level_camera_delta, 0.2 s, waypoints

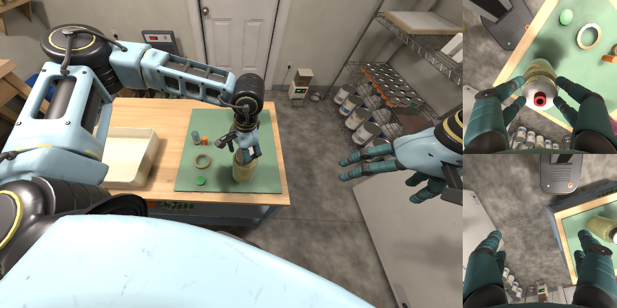R 309 301 129, 0 100 0, -94 0 35, 112, tips 19 -66 131, 19 66 131, -19 66 131, -19 -66 131. L 34 428 277, 0 100 0, -57 0 82, 46, tips 19 32 132, 19 -30 132, -19 -30 131, -19 30 131. Base. Head 21 57. Camera 1430, 0 84 54, 100 0 0

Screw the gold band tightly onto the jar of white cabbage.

R500500500 L489475504500499500543t500521500i500477500m500477500r500523500 B500500500
